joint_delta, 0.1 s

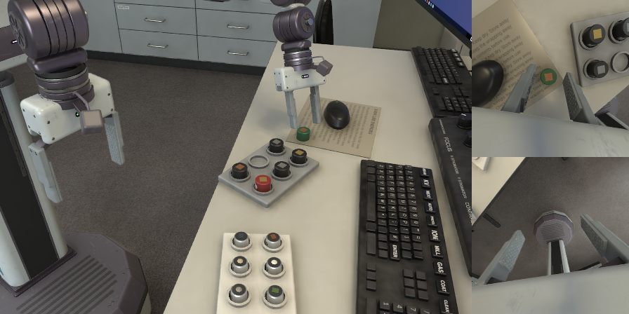R joints 117 16 -111 97 -74 24 169, 513 -86 178, 0 0 -100, 0 -100 0, 104. L joints 69 59 -62 71 -73 -4 66, 604 429 45, 36 -21 -91, -50 -86 0, 49. Torso joints 688. Camera 1004 -356 579, -50 64 -59, 79 61 0

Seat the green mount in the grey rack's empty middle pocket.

R500499500499500500500500 L491498499497509499496500
